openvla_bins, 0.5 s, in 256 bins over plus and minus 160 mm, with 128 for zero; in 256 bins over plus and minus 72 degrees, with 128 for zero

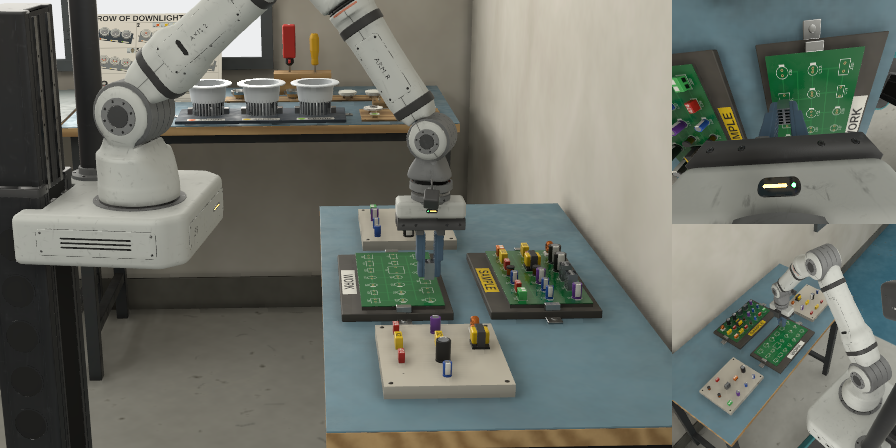R 154 74 1861, 0 96 29, -100 1 -2, 15. Base. Camera 680, -1 -96 -29

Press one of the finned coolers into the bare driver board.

128 133 130 128 128 128 1 128 128 128
